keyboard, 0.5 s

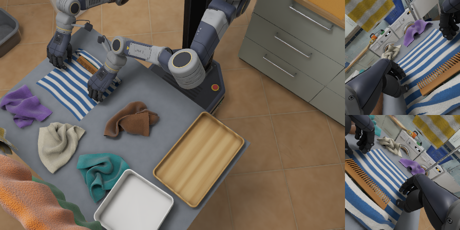R -444 1074 666, -7 99 -16, -43 -17 -89, 22, tips 15 28 125, 21 65 126, 4 65 126, -13 66 122, -28 68 109. L -293 1074 534, -13 99 -11, 73 17 66, 22, tips 15 -28 125, 21 -65 125, 4 -66 125, -12 -66 121, -28 -68 109. Base. Camera 1099, 0 93 37, 100 0 0

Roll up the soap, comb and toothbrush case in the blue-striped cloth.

R> d4 r22 i1 z31 thumb 0 -18 0 index 0 19 0 middle 0 18 0 ring 0 15 0 little -1 18 0 L> a2 r17 s6 i1 e1 l1 z27 thumb 0 15 0 index 0 -14 0 middle 0 -15 0 ring 0 -12 0 little 1 -13 0
